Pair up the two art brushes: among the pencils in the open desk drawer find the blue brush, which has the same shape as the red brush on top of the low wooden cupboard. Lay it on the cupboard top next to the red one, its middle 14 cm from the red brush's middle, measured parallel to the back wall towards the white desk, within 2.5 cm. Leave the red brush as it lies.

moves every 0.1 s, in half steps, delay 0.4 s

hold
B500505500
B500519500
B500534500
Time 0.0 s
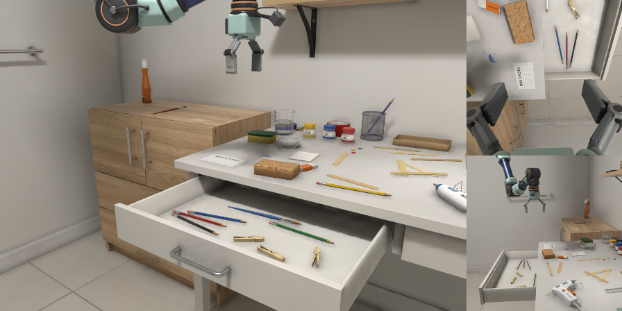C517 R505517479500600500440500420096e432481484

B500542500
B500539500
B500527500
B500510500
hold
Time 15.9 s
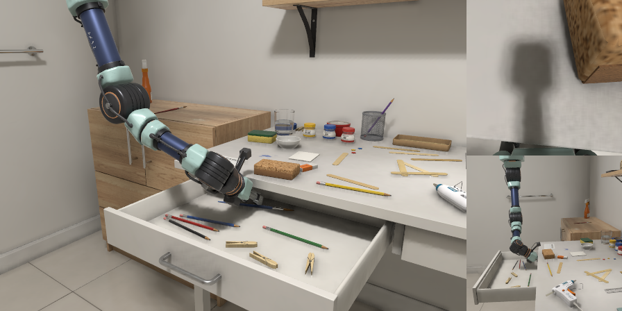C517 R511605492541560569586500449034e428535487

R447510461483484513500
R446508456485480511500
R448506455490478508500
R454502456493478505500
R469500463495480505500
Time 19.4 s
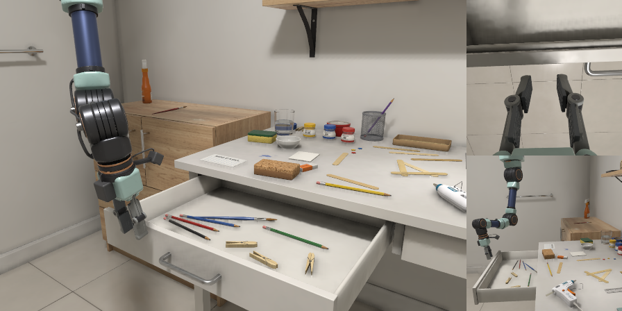C517 R446591420510598515580501440035e411538482

R520500524
R521500529
R519500526
R520500524
R520500524
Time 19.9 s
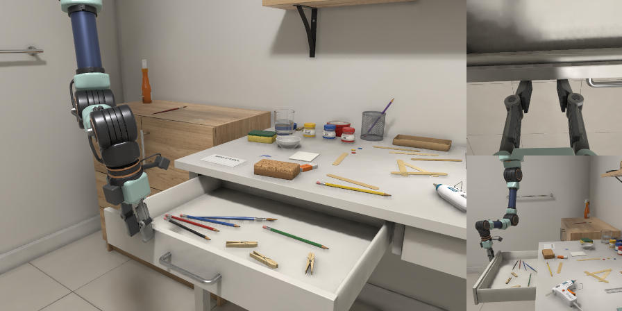C517 R448594423509599513580500440035e410539486

R515500519
hold
hold
R495490493
R486474479
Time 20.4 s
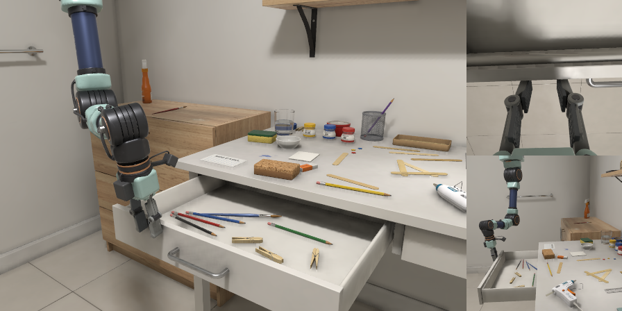C517 R452594429509599513580500440035e410539489

R484448476
R498430491502504498500
R529438528507516495500
R558456558512530490500
R575478582515542485500
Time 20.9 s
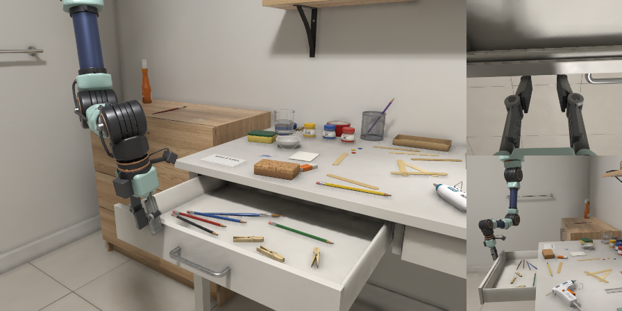C517 R451591427510599514580500440035e410539487

R582496592516548483497
R583508592515550478500
R583512592515552476496
R581524594514554472500
R576538589510554469500
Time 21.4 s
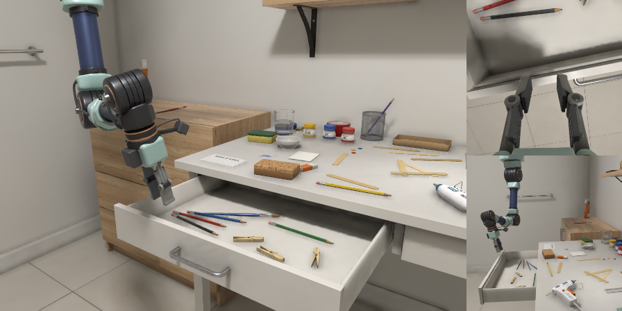C517 R461577436520596517566499425035e410540490

R569556583506556469500
R561568573504552468500
R555570560502542472497
R551562543500530478500
R542548527499518484500
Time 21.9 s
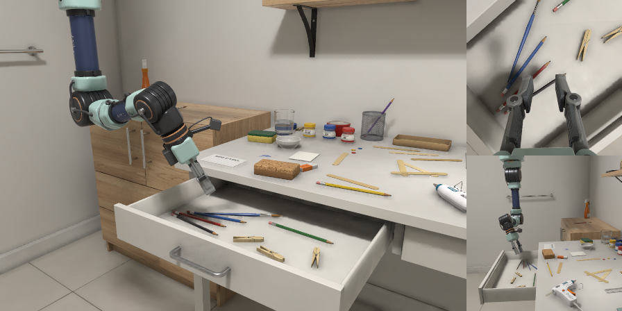C517 R485584463550586508517500402031e395540508

R529534518500508492500
R515520509
R505504503500500498500
hold
hold
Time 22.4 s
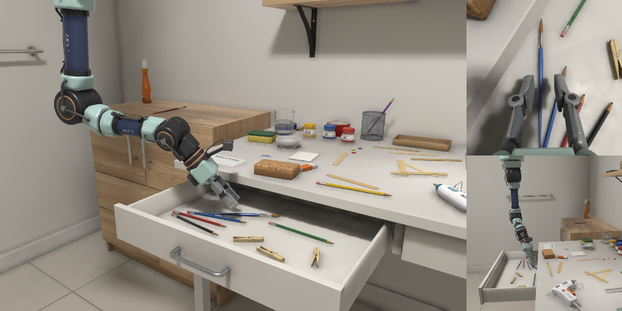C517 R498599475565575492488500401028e390540507

R506510499
R515520497
R517520497
R513518498
R508512500
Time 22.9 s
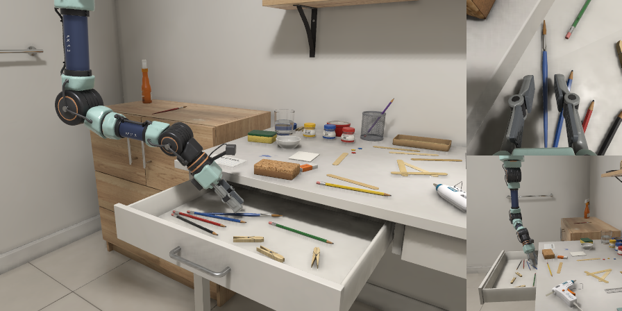C517 R499602476566574492487500401028e391540506

hold
R502504500500500500490
R500504500500500500473
hold
hold
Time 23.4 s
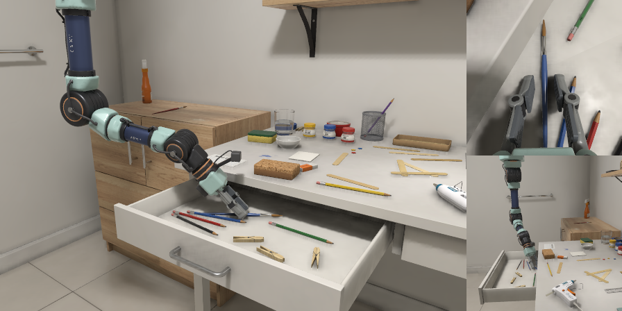C517 R503606475566574492487500401028e395540505

hold
hold
hold
hold
R500494500
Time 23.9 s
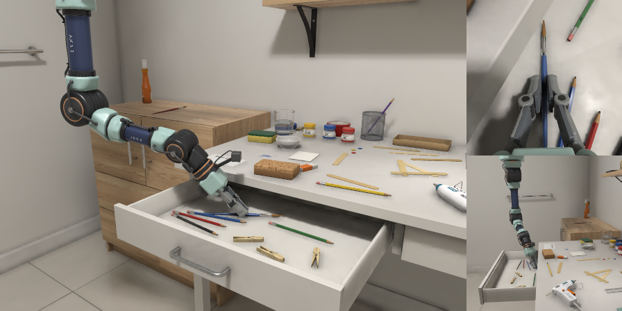C517 R503606475567574491487500401008e395540505

R498482498
R489470485
R477464471
R466454454
R462442447
R466422454
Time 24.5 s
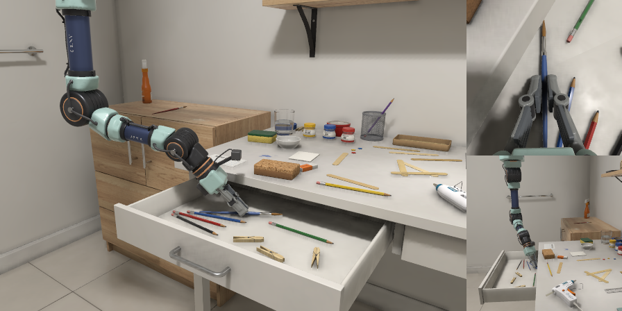C517 R503604475566574491487500401008e395540505

R475404473
R480402518500496500500
R481412564500488500500
R479428596500484500500
R480448610500482500500
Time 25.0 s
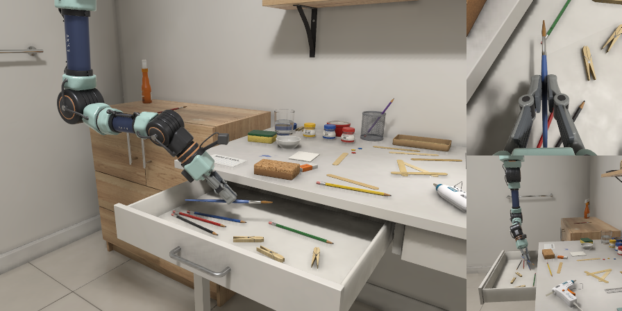C517 R493586463566574492487500401008e390540510

R478458620502480498500
R476466622502480498500
R477466624502478500500
R478468622502478500500
R479468626502478500500
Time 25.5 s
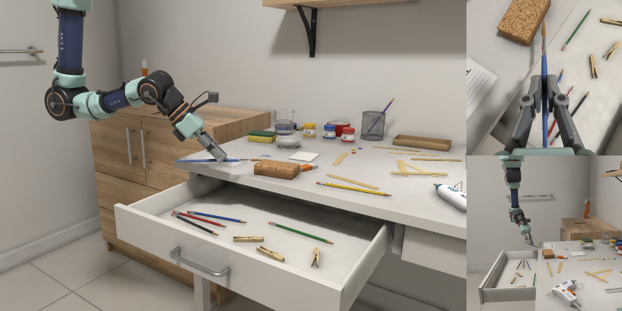C517 R488566484567575498499499400008e377537510

R475470625502480500500
R477472626502480498500
R477476626502478500500
R476478628502478500500
R476482630504478501500
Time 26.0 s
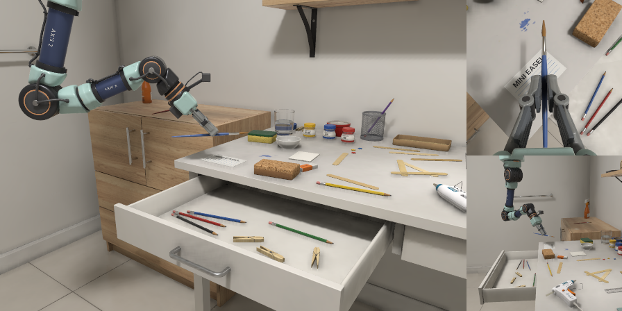C517 R481557517566575510517499401008e372535493

R475486625502478500500
R474488629502478500500
R474490629502480502500
R474494627502480502500
R474496627502478500500
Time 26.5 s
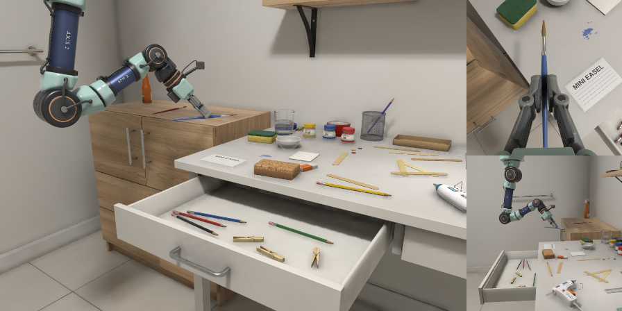C517 R475552548563574521533499406008e386538487

R474500627502478500500
R474504629502478500500
R474506629502478500500
R472508629502478500500
R472508629502478502500
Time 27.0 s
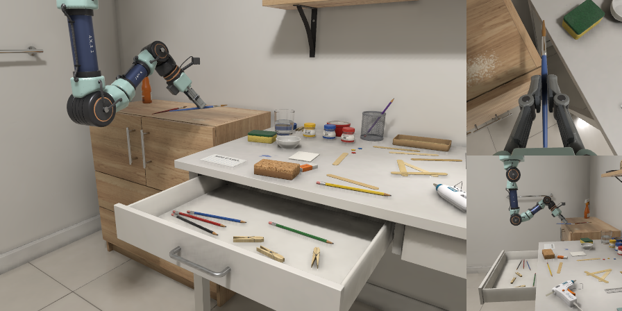C517 R468550585558574534551499414008e405541507

R472510629502478502500
R474510629502478500500
R472514627502480500500
R474518621502480500500
R478526608502482500500
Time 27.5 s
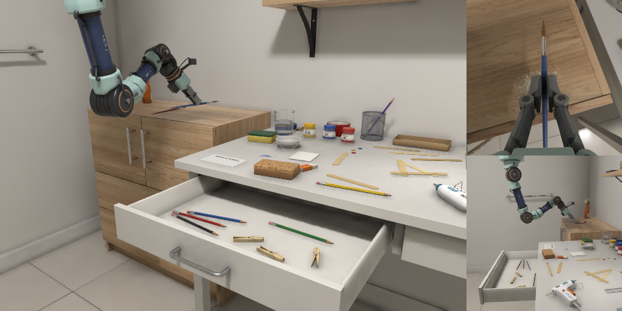C517 R462552616551575543565499424008e410538524

R487536587502486500500
R493540558502490500500
R496534530
R498522510
hold
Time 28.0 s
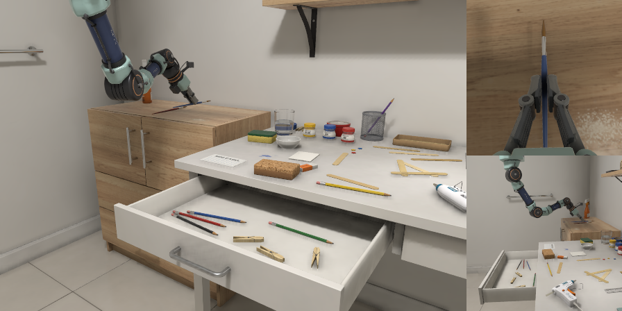C517 R456558651542575552578499437008e414526549

hold
hold
hold
hold
R498500502
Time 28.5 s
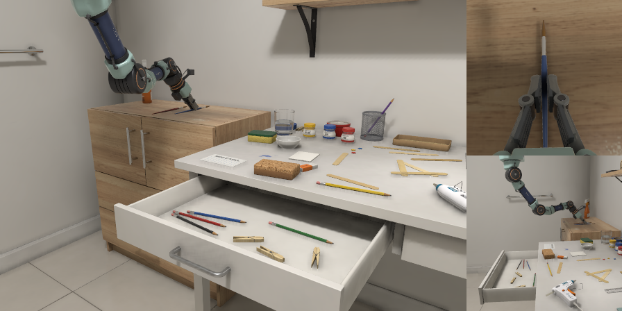C517 R456564657540574553580500440008e414525551

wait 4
R500504500
R500508500
R498510500
R498508500500498500500
R498510500
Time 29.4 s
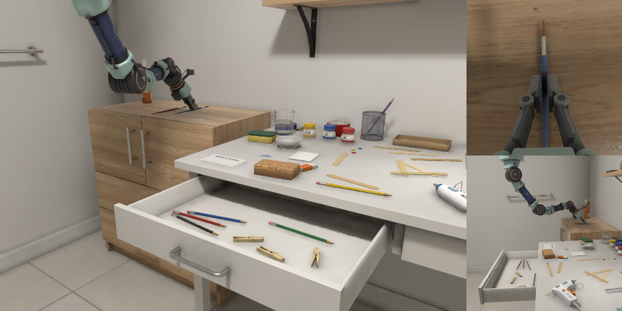C517 R455564657540574553580500440008e414525552

R500512500
R500512500
R500510500
R500500500
hold
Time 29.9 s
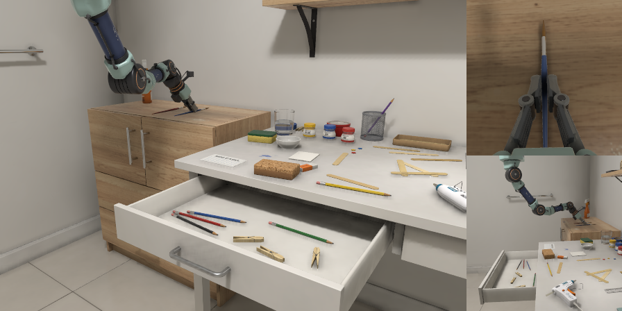C517 R455567657540574554580500440008e414525551

hold
R500500500
hold
hold
R500500500500500500525
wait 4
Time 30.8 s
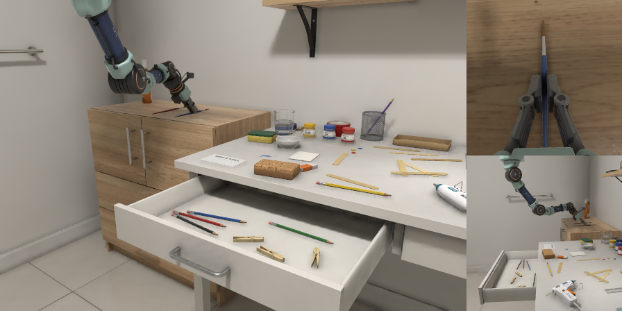C517 R455567657540574554580500440008e414525551

hold
R498492498
R495470493
R489446485
R478424469
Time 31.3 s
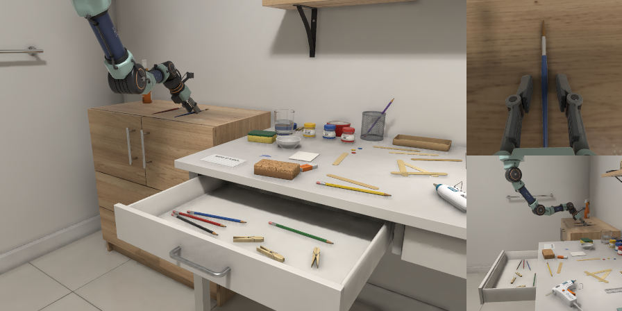C517 R455567657540574554580500440033e414525551

R468414457
R465416452
R468426457
R478446469
R485468481
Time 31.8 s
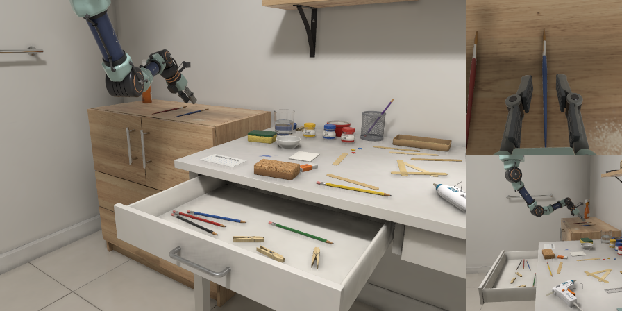C517 R451554652540574554580500441033e413527548

R493486493
R498496498
hold
hold
hold
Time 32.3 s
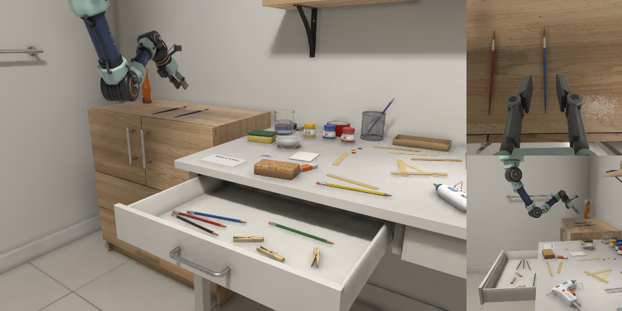C517 R444539643540574554580500441033e410530544

hold
hold
hold
hold
hold
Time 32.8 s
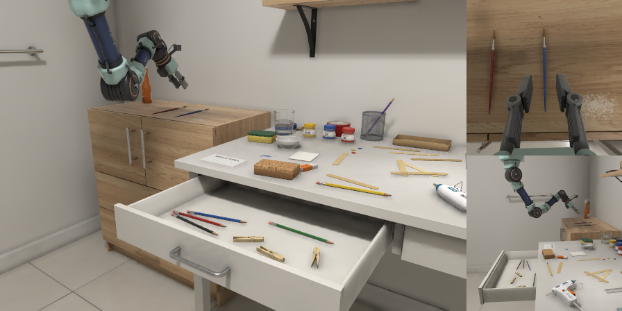C517 R444539643540574554580500440033e410530544

hold
hold
hold
hold
hold
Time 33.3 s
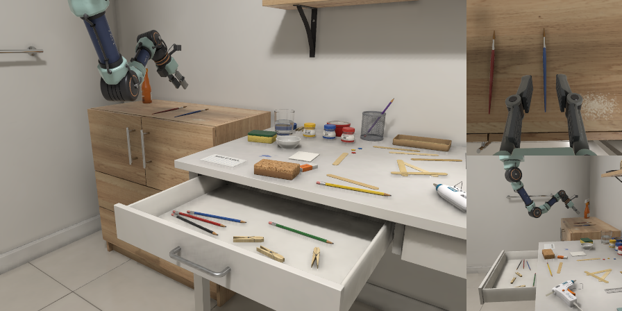C517 R444539643540574554580500440033e410530544

done
